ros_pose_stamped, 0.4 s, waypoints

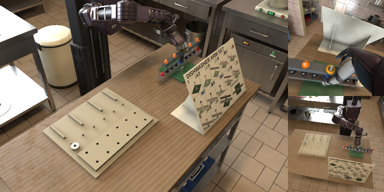R 537 32 156, 17 35 -92, 88 -47 -2, 47, tips 13 -2 105, 13 79 105, 5 37 62, -8 33 56, -18 33 50. Base. Camera 957 -1120 913, -36 64 -68, 86 51 1
pose: {position: {x: 0.5372, y: 0.0323, z: 0.1560}, orientation: {x: -0.843, y: -0.502, z: -0.162, w: 0.108}}
gripper: {position: 0.0473}
thumb: {thumb_x: 0.0131, thumb_y: -0.0021, thumb_z: 0.1047}
index: {index_x: 0.0127, index_y: 0.0789, index_z: 0.1053}
middle: {middle_x: 0.0051, middle_y: 0.0366, middle_z: 0.0622}
ring: {ring_x: -0.0079, ring_y: 0.0334, ring_z: 0.0558}
little: {little_x: -0.0182, little_y: 0.0332, little_z: 0.0501}
base: {forward: 0.0000, left: 0.0000, turn_left: 0.000}

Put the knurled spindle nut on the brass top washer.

pose: {position: {x: 0.5244, y: -0.0223, z: 0.1847}, orientation: {x: -0.843, y: -0.502, z: -0.162, w: 0.108}}
gripper: {position: 0.0342}
thumb: {thumb_x: 0.0131, thumb_y: 0.0090, thumb_z: 0.1047}
index: {index_x: 0.0122, index_y: 0.0694, index_z: 0.1054}
middle: {middle_x: 0.0051, middle_y: 0.0370, middle_z: 0.0617}
little: {little_x: -0.0181, little_y: 0.0332, little_z: 0.0502}
base: {forward: 0.0000, left: 0.0002, turn_left: 0.000}
